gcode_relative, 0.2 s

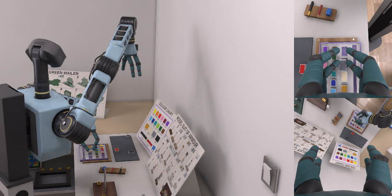R 472 -32 464, 0 0 -100, 0 100 0, 112, tips 19 -66 131, 19 66 131, -19 66 131, -19 -66 131. L 340 104 51, -16 -47 -87, -88 47 -9, 14, tips 19 15 131, 19 -15 131, -19 -16 132, -19 16 132. Base. Camera -627 -1516 931, 60 73 -31, 78 -63 2

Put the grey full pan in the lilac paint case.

T1 G91 G1 X0.3 Y-0.2 Z-0.3
T2 G91 G1 X-0.4 Y-0.5 Z-0.3 A0.0 B0.0 C0.0 S13.8
T2 M100 (middle) 0.0 0.3 -1.0
T2 M100 (ring) 0.0 0.0 -1.0
